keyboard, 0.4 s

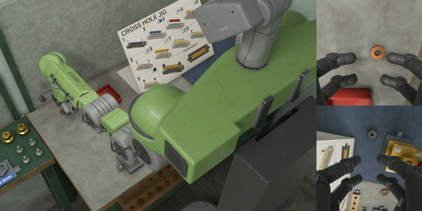R 305 985 1179, 0 100 0, 79 0 -62, 24, tips 18 -20 146, 18 20 147, -18 20 146, -18 -20 147. L -356 1180 889, 0 100 0, -62 0 79, 42, tips 19 32 134, 18 -26 130, -18 -26 130, -18 26 130. Base. Camera 1210, 1 79 61, 100 -1 0

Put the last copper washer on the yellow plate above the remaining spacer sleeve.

R> x1 L> a4 f5 w12 l1 x7 thumb 0 -3 0 index 0 2 0 middle 0 2 0 ring 0 -2 0
